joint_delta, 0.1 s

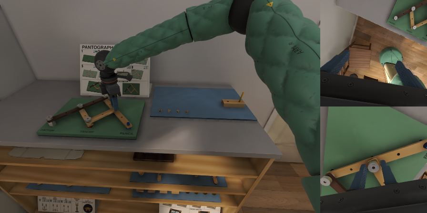R joints 116 9 -119 92 -63 67 136, 755 142 68, 0 0 -100, -91 -42 0, 34. L joints 169 67 -134 101 121 -116 30, 548 542 485, 0 0 -100, 0 -100 0, 110. Torso joints 539. Base. Head -6 34. Camera 149 -4 466, 82 -10 -57, -11 -99 1

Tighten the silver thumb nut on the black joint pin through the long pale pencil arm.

R474513535502462528240500 L500501500500500500500500 B500500500
